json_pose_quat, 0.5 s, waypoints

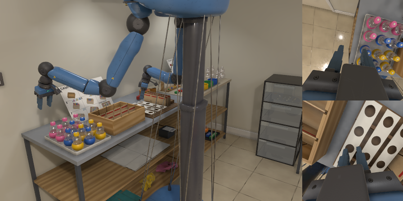R 475 -256 140, 21 16 -97, 61 -79 0, 20. L 520 519 291, 34 0 -94, 0 -100 1, 44. Base. Camera -754 1197 740, 58 -75 -32, -79 -61 -3
{"right": {"position": [0.475, -0.256, 0.140], "rotation": [0.041, -0.938, -0.320, -0.124], "gripper": 0.020}, "left": {"position": [0.520, 0.519, 0.291], "rotation": [0.002, 0.985, 0.002, 0.175], "gripper": 0.044}, "base": [0.000, 0.000, 0.000]}

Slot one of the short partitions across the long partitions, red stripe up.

{"right": {"position": [0.484, -0.382, 0.138], "rotation": [0.002, -0.991, -0.036, -0.130], "gripper": 0.019}}
